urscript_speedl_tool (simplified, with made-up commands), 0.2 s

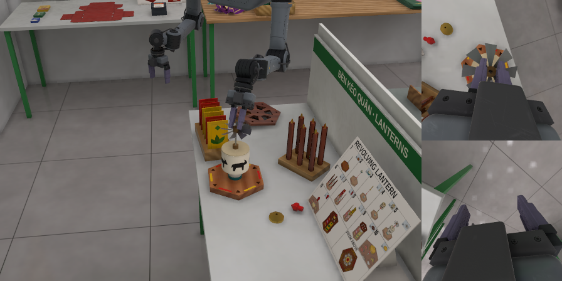R -272 948 2082, 0 100 0, -78 0 63, 94. L 75 827 1396, -21 82 -53, -93 0 38, 21. Base. Camera 1080, -1 54 84, 100 2 0

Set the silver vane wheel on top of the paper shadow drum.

right: speedl(in_tool([0.000, 0.000, 0.000, 0.00, 0.00, 0.00]), a=5)
right: rq_move(0)
left: speedl(in_tool([-0.009, 0.000, 0.014, 0.00, 0.00, 0.00]), a=5)
left: rq_move(214)
set_base([0.000, 0.000, 0.00])
